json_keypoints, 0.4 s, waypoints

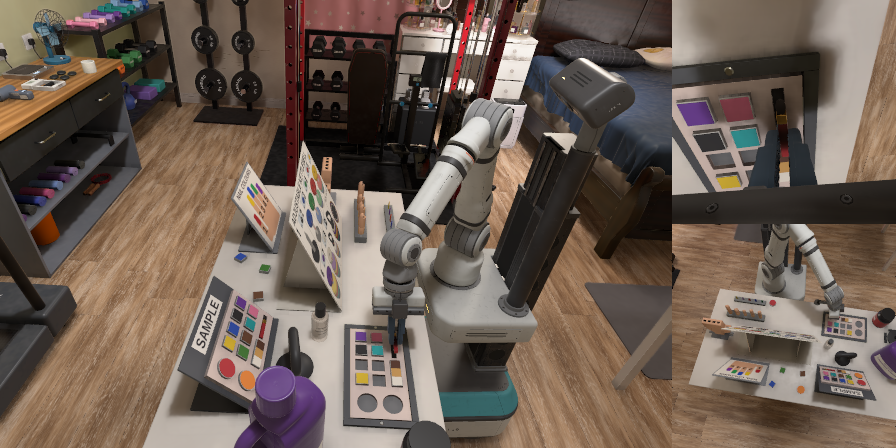R 345 382 843, -3 30 -95, -100 7 5, 8. Camera 554 981 1607, -7 -80 -59, -100 5 5
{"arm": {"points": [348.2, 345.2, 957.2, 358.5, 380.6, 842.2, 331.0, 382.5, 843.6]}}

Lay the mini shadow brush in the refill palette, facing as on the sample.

{"arm": {"points": [348.6, 348.6, 953.3, 357.7, 384.5, 838.5, 332.7, 386.2, 839.8]}}
